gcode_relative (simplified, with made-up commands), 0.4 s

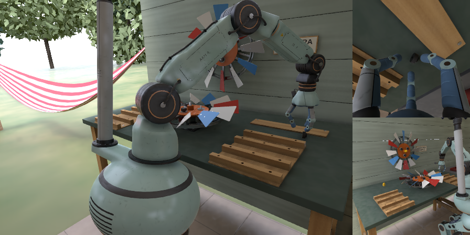R 499 -294 50, 1 0 -100, 21 -98 0, 47, tips 0 -31 146, 27 16 147, -27 15 147. Base. Camera -472 -474 390, 70 64 -31, 66 -75 -6

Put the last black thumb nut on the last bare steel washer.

G91 G1 X-1.2 Y0.7 Z-24.8
